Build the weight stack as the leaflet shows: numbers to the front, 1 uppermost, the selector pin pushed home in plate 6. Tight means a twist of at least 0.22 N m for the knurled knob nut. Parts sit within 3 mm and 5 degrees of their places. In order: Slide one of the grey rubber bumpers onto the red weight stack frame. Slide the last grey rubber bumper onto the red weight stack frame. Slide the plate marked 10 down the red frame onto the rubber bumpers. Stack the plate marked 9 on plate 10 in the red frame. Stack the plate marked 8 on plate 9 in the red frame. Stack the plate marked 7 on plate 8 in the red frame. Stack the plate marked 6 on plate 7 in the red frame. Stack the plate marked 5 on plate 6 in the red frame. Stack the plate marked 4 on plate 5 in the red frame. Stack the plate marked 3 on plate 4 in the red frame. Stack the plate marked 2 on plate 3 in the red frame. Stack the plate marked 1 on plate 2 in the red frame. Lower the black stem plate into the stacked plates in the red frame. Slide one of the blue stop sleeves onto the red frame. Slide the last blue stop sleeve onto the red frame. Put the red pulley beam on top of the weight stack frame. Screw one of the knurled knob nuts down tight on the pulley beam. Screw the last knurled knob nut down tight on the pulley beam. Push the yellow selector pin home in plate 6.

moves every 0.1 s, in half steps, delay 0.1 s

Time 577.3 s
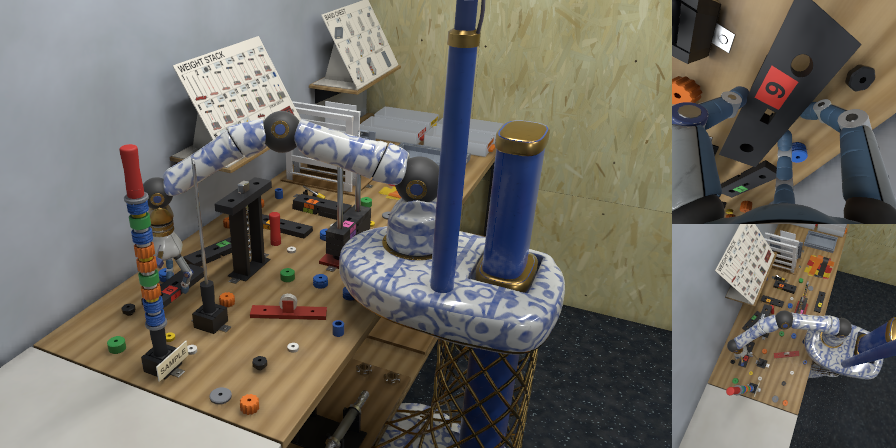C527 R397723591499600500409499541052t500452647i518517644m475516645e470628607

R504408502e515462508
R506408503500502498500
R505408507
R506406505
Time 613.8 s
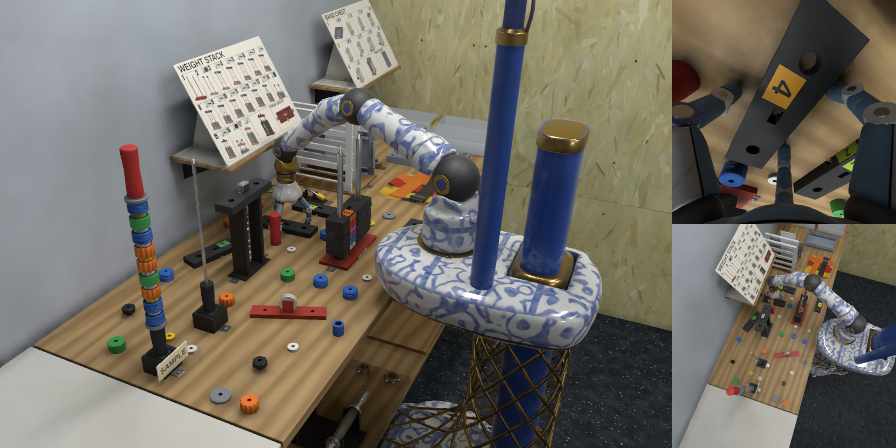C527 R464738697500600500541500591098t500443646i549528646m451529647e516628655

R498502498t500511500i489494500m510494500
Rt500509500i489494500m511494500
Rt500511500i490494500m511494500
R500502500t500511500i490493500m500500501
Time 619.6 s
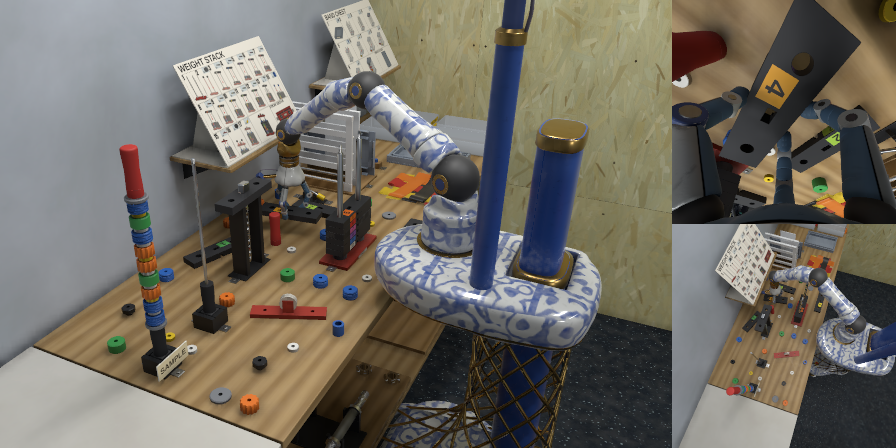C527 R467722697500600501524499597053t500452647i518517645m473516645e521617654

R543408491498444500500
R546408489498438500500
R544408485498440500500
R540406482500444498500
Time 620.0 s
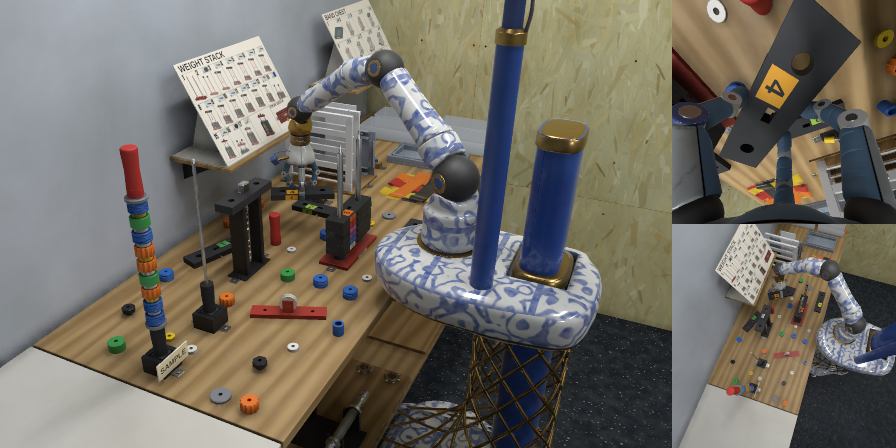C527 R474707695499600501488499599053t500452647i518517645m473516645e532603652

R535406478500450498500
R527406473498456498500
R522406468498462498500
R518406466498466498500e538462470
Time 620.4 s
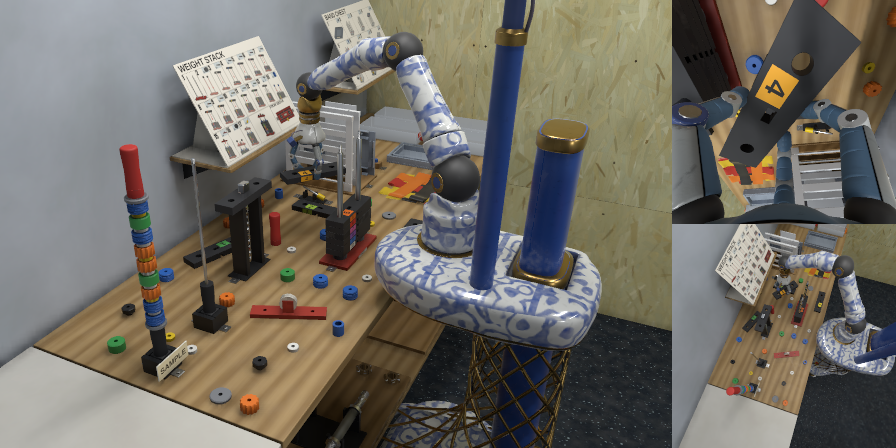C527 R482686690498600501449498586053t500452647i518517645m473516645e542591646

R516406466498470500500
R518406466498470500500
R518404466498470498500
R516406466498470498500
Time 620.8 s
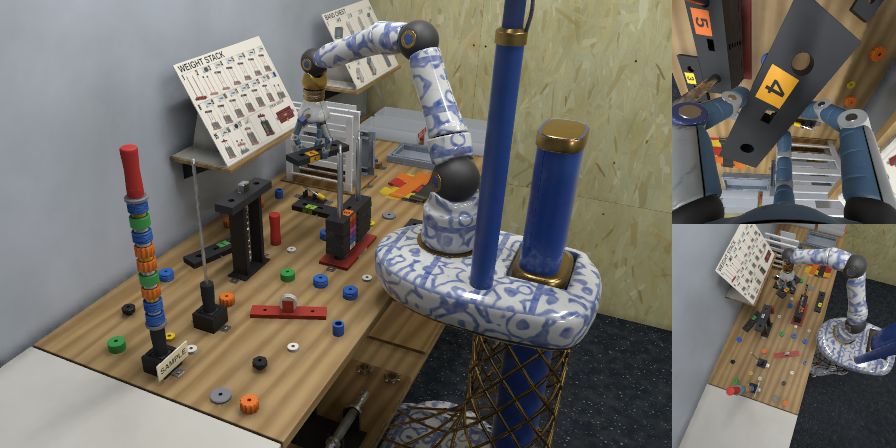C527 R485668683498600501431498572053t500452647i518517645m473516645e550583638

R516408466498470498500
R520412464500470498500
R531422461500474498500
R539434456498476498500
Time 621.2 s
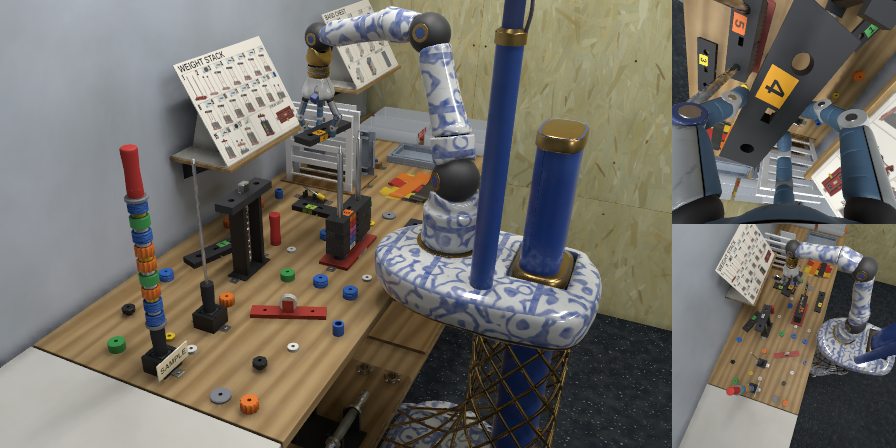C527 R489650676498600501417497555053t500452647i518517645m473516645e555577629

R545452457498480498500
R549470457498486498500
R549488461498490498500
R546500465
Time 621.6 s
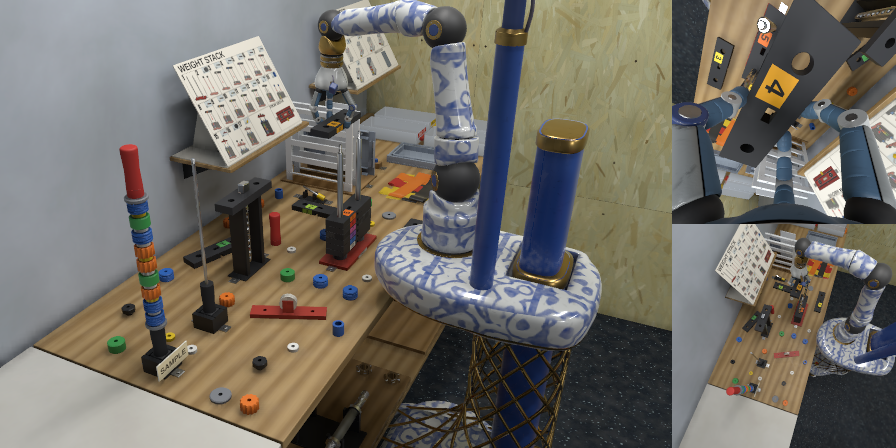C527 R498643667498600500410498544053t500452647i518517645m473516645e561571615

R539508474500498498500
R532510479
R521508488
R511502495
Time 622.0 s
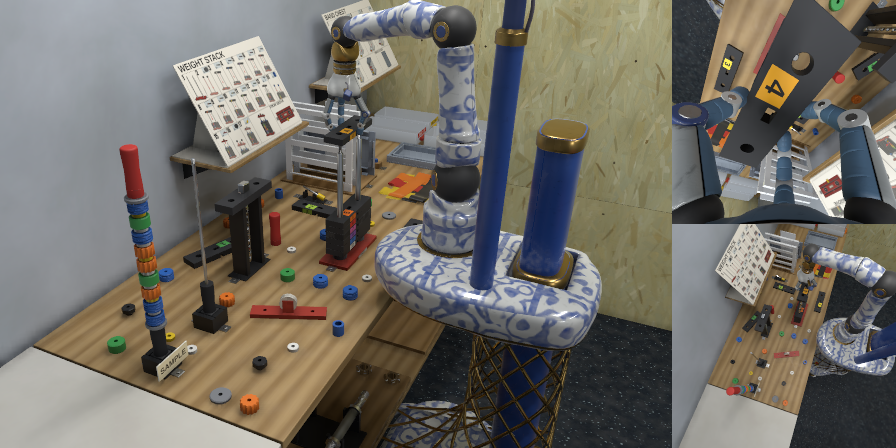C527 R506646662498600501409497542053t500452647i518517645m473516645e565569605

R502498498
hold
hold
hold
R500496502
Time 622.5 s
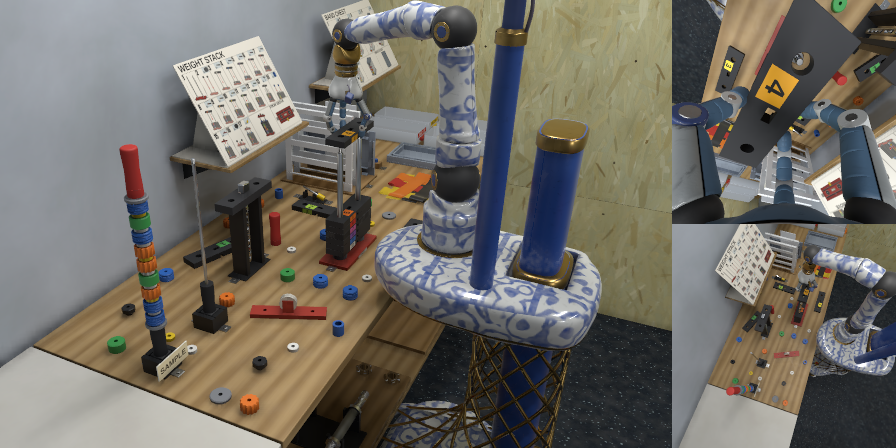C527 R506647661498600501409498542053t500452647i518517645m473516645e565569604

R500500502
R500508502
R500516502
R500522502
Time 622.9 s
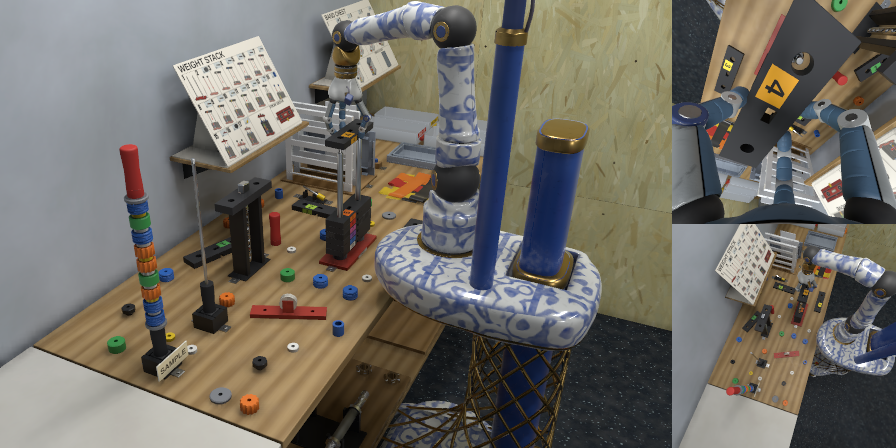C527 R506648662498600500409498542053t500452647i518517645m473516645e565569605

R500522502502500498500
R500516500
R500512498
R500506498
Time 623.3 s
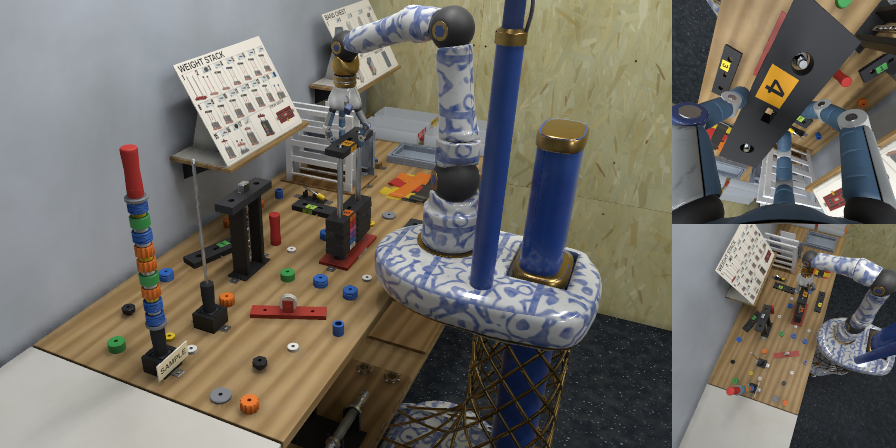C527 R506654662498600501409498542053t500452647i518517645m473516645e564570607

R500504500
hold
hold
hold
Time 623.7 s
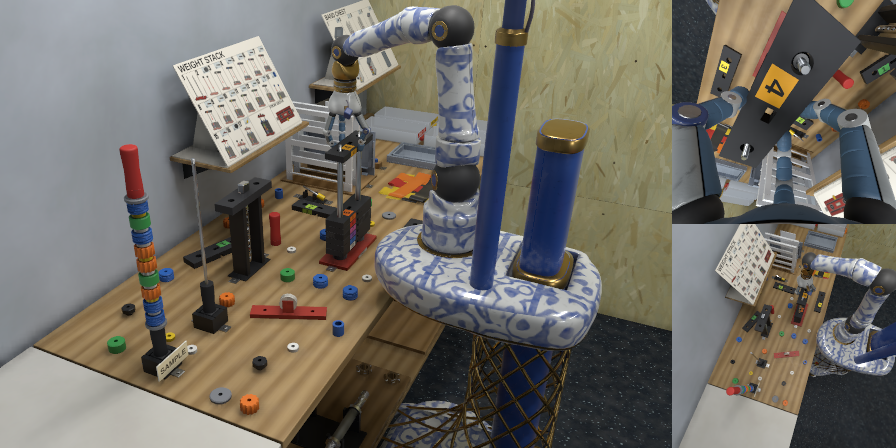C527 R506657662498600501409498542053t500452647i518516645m474516645e564570607

R500502500498500500500
R500516500
R500534500498500500500
R500548500498500500500
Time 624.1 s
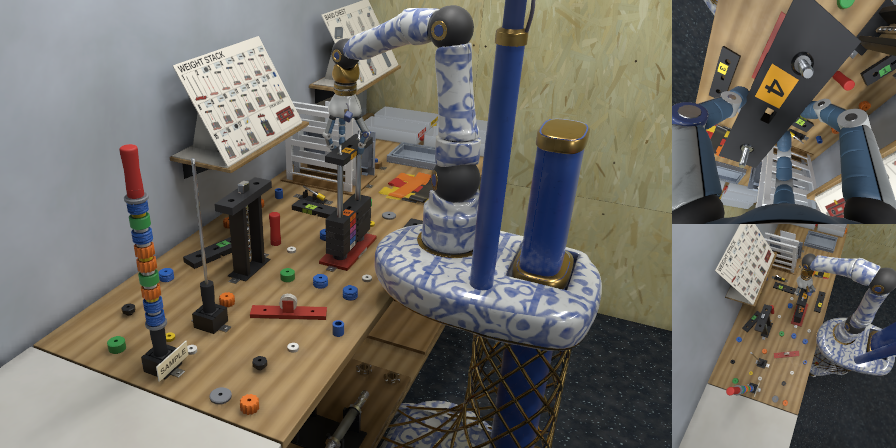C527 R506660662498600500409498542053t500452647i518516645m474516645e564570608

R500564502498500500500
R500572502e495510548
R498578502e492514553
R500578502
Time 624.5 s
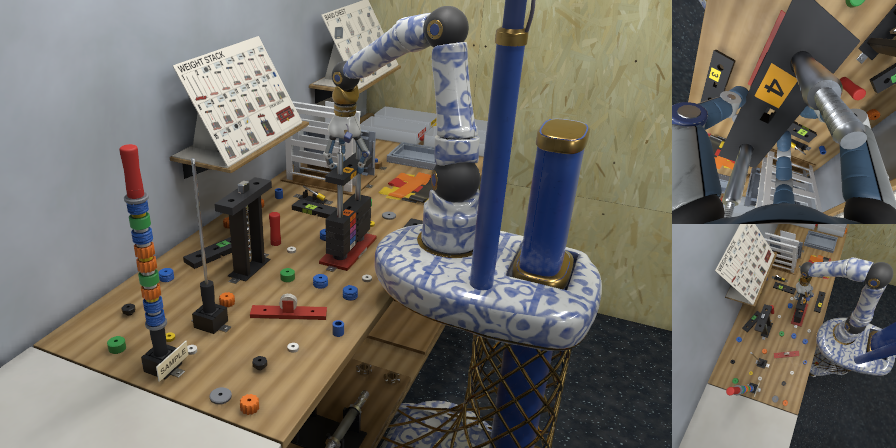C527 R506676662498600499409498542053t500451647i519516645m474515645e562571616

R500576500500500502500
R500570500
R500560502500500500500
R498550502
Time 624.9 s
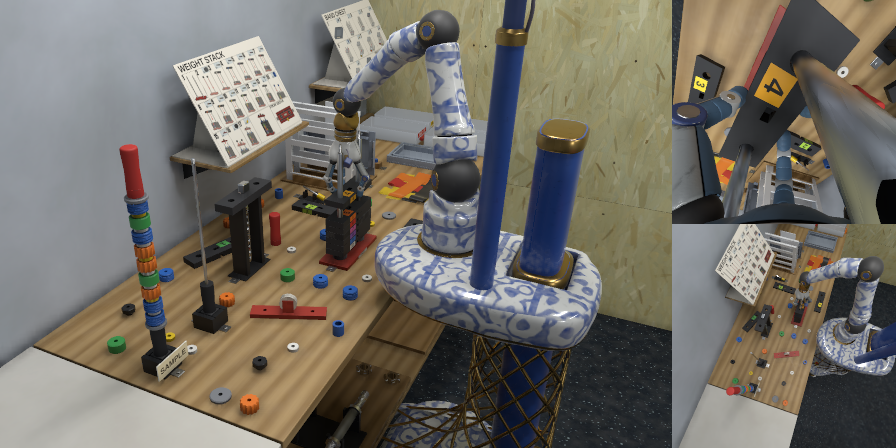C527 R506693662497600499410498543053t500451647i519515645m474515645e560575627

R500536502
R500522502
R500510500
R500504502
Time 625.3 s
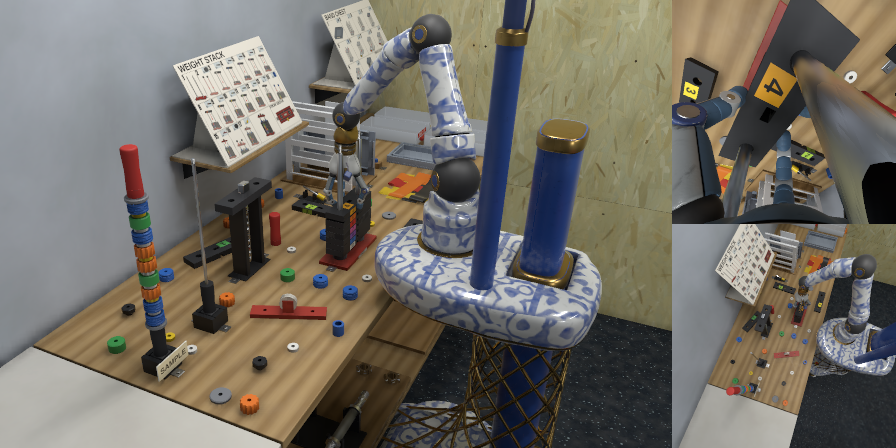C527 R506701662497600499410498543053t500451647i519515645m474515645e556579633

hold
R500498500
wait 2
R500502502t500518497i497489497m503494498
Rt500499500i499500500m501500500
Ri501500500m499500500
